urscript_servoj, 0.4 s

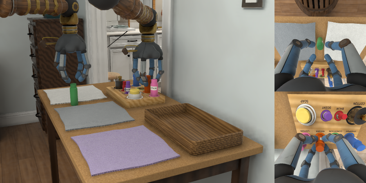R joints 12 58 -82 61 58 -80 4, 757 4 78, 0 0 -100, 70 71 0, 26, tips 0 -23 178, 22 0 179, 0 23 179, -23 0 179. L joints -99 61 115 123 -52 -87 -77, 431 49 123, 0 0 -100, -71 70 0, 53, tips 0 37 179, 37 0 178, 0 -36 179, -36 0 179. Torso joints 507. Base. Camera 161 -1192 408, 40 88 -27, 91 -42 0
servoj([0.2041, 1.0141, -1.4396, 1.0572, 1.0196, -1.4048, 0.0727]) # right
rq_move(221) # right
set_thumb([0.000, -0.023, 0.178]) # right
set_index([0.022, 0.000, 0.179]) # right
set_middle([0.000, 0.023, 0.179]) # right
set_ring([-0.023, 0.000, 0.179]) # right
servoj([-1.7193, 1.0595, 2.0112, 2.1523, -0.9050, -1.5251, -1.3455]) # left
rq_move(186) # left
set_thumb([0.000, 0.037, 0.179]) # left
set_index([0.037, 0.000, 0.178]) # left
set_middle([0.000, -0.036, 0.179]) # left
set_ring([-0.036, 0.000, 0.179]) # left
set_torso([0.507])
set_base([0.000, 0.000, 0.0000])

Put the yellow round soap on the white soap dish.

servoj([0.1966, 1.0080, -1.4381, 1.0387, 1.0158, -1.3932, 0.0645]) # right
rq_move(240) # right
set_thumb([-0.001, -0.015, 0.174]) # right
set_index([0.007, 0.001, 0.171]) # right
set_middle([-0.001, 0.007, 0.170]) # right
set_ring([-0.009, 0.001, 0.171]) # right
servoj([-1.7184, 1.0594, 2.0107, 2.1513, -0.9054, -1.5252, -1.3454]) # left
rq_move(185) # left
set_thumb([0.000, 0.036, 0.178]) # left
set_ring([-0.037, 0.000, 0.178]) # left
set_base([0.000, 0.000, -0.0004])
